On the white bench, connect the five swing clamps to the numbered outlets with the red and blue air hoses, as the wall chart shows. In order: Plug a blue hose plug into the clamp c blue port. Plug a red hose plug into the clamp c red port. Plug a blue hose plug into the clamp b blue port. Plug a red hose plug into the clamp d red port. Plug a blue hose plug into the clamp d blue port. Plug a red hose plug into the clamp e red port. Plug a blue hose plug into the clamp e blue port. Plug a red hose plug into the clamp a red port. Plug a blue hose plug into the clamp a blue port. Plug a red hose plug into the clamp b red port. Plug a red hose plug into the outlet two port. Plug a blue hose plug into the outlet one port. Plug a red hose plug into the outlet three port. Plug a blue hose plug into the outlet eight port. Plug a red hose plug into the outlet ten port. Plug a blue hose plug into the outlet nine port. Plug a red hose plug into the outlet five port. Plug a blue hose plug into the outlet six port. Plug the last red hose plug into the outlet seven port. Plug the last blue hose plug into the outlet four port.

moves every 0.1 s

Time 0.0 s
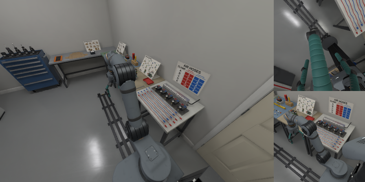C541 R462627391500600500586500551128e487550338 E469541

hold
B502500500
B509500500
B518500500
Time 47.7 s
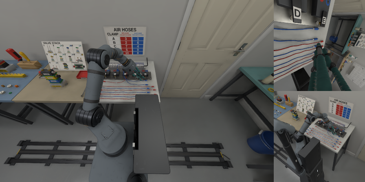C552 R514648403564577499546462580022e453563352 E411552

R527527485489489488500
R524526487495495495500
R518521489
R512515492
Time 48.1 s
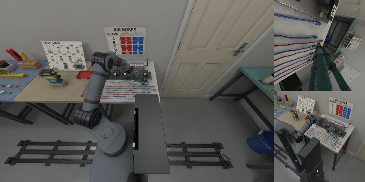C552 R523658398570572498538465586022e456569354 E411552

R505508496
hold
R500500500
hold
R502501501
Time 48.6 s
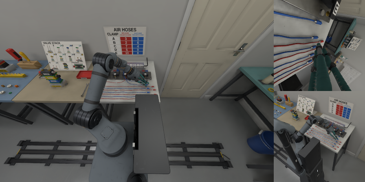C552 R524659397570571498538465586022e457570354 E411552

R510503502500499499500
R519507503
R524508503
R524508504
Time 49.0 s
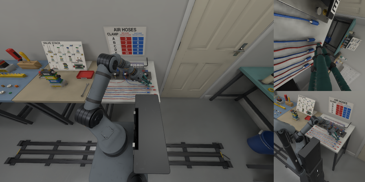C552 R532661398571571499537465586022e462573355 E411552

R521511503
R518513501
R511512500
R504510500
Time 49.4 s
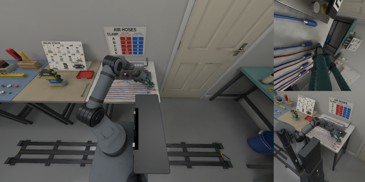C552 R539667399570571499537465586022e467577358 E411552

hold
hold
R500502500500499500490
R500502500500499500490
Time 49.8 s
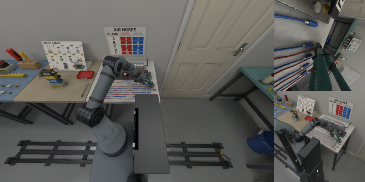C552 R539667399571570499536464586020e467577358 E411552

R500502500500500500490
R500502500500500500483
hold
hold
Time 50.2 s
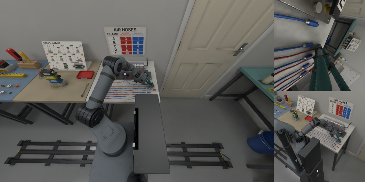C552 R539667399571570500536464586015e467578358 E411552

hold
hold
R501490500
R500478500501501501500
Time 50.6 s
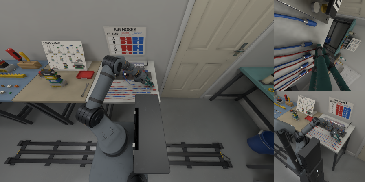C552 R539664399571570500536464586015e467577357 E411552

R496467500506506506500
R491462501511511511500
R485462503515515515500
R478464505517517518500
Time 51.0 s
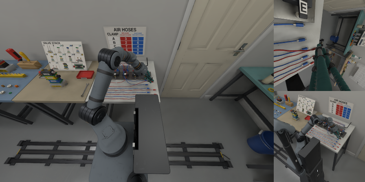C552 R534649399558581502556458571015e467564351 E411552

R473466507518518519500
R469469508519518519500
R466474509519518519500
R463478509519519520500
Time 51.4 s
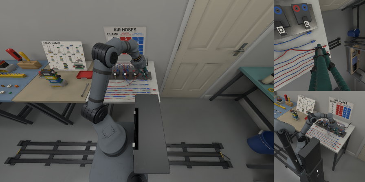C552 R520636403536592514583461540015e466554343 E411552

R461483512520519520500
R460487514519518519500
R463490521519518519500e492498487
R468492529519518519500
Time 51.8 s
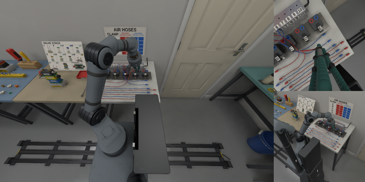C552 R504631411516593534598481506015e463550336 E411552

R476495536519518519500
R483497540520519519500
R487499543520519519500
R489503544520518518500
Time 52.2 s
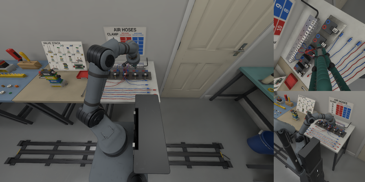C552 R497630428505583556597511476015e464553337 E411552

R490514543520517518500
R493525539519516516500
R496533528512511510500
R497536516505505503500
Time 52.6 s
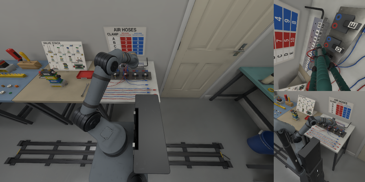C552 R494641442502570571586535464015e466564343 E411552

R498531508
R499523502
R499512500
hold
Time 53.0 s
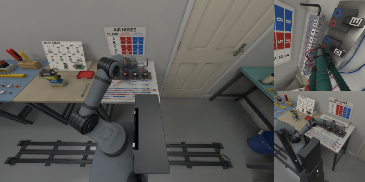C552 R494649444503569572586535463015e466572345 E411552

hold
hold
R500502500500500501500
R500504500
R501505500
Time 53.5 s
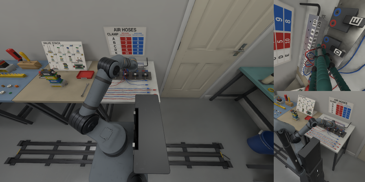C552 R494650444502570572586535463015e466572345 E411552

R500506500501499501500
R500506500
R500505500
R500505500
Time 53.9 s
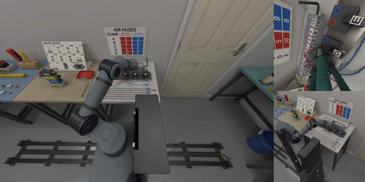C552 R494652444501569572586536464015e467575345 E411552

R500506500
R500506499
R500508499
R500509499
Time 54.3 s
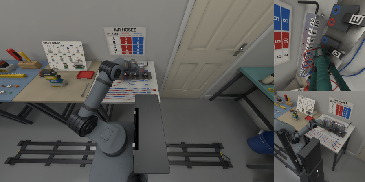C552 R494654444501568573586537465015e467576345 E411552

R500511499
R500513499
R500514499
R500516499
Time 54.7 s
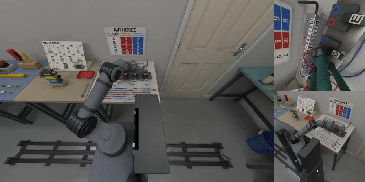C552 R494655444501567574586537465015e467578345 E411552

R500518499
R499519499
R499518499
R500521499
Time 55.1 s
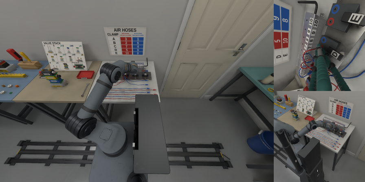C552 R494656445501566575586537466015e467580345 E411552

R500523499
R500502502499500500500
hold
hold
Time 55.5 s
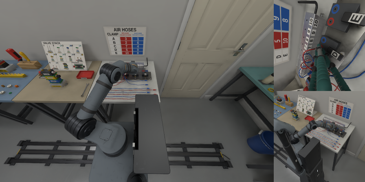C552 R494656444501567574586537466015e466579343 E411552

hold
hold
hold
R500500502
R500499502
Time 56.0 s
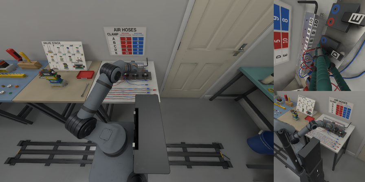C552 R494656444501567574586537466015e467579344 E411552

hold
hold
R500498501501500500510
R500498500501500500506
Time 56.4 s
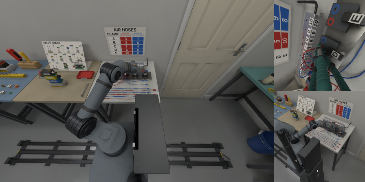C552 R494656444501567574586537465015e466579344 E411552

hold
hold
hold
R500501500
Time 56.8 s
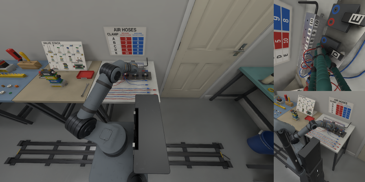C552 R494655444501566575586537466021e466579343 E411552

hold
hold
R500494493
R499486485
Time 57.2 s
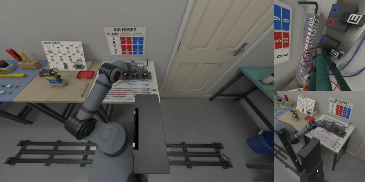C552 R494654441501566575586537466022e466578342 E411552

R495476477498502502500
R490471473495504504500
R480471475489509510500
R471474478484513515500
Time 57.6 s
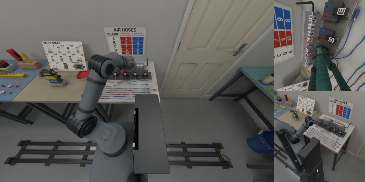C552 R487641431501574568578542454022e462563336 E411552

R467478481481515517500
R467482481480516518500
R467486480480516517500
R465490481480516517500
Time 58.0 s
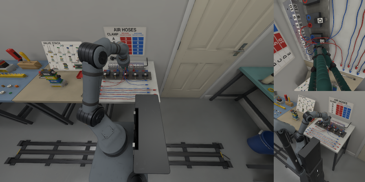C552 R472634423493589546553542426022e457550337 E411552

R463495482480516517500
R463499482481516518500
R463503481481516518500
R463506481481516518500
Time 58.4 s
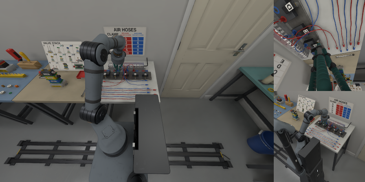C552 R456634415477595523523529407022e456551342 E411552

R464509483481516518500
R465512484481516518500
R465514484482516517500
R465515484482516517500
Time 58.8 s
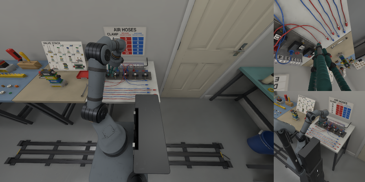C552 R440639408457590506494504400022e457555348 E411552

R466517485482516518500
R468520486482516518500
R468523487482515517500
R467525487484514516500
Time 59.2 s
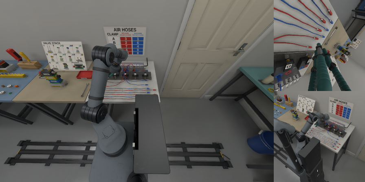C552 R426648402435576496474473407022e459562355 E411552

R470526488490510510500
R473524489496504504500
R479519491
R486514494
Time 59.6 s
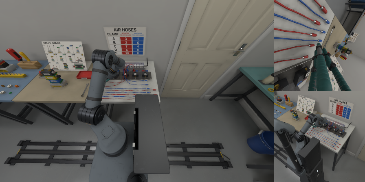C552 R415658398430571495471465411022e456568357 E411552

R494507498
hold
hold
R487507494500505500500
